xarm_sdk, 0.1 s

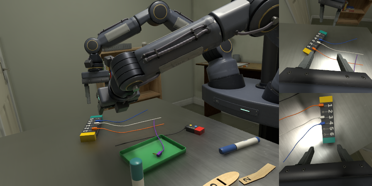R 649 -270 89, 10 23 -97, 92 -39 0, 70. L 650 -49 118, 0 -79 -62, -100 0 0, 70. Camera 810 555 329, -38 -89 -27, -91 41 -9
right.set_servo_cartesian([649.2, -269.7, 88.6, 179.8, -14.8, 67.2])
right.set_gripper_position(538)
left.set_servo_cartesian([650.3, -49.0, 117.9, 179.9, -51.8, -89.7])
left.set_gripper_position(539)

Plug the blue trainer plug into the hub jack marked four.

right.set_servo_cartesian([635.1, -271.2, 116.7, 180.1, -13.7, 67.2])
left.set_servo_cartesian([650.4, -49.1, 117.8, 179.9, -51.8, -89.7])
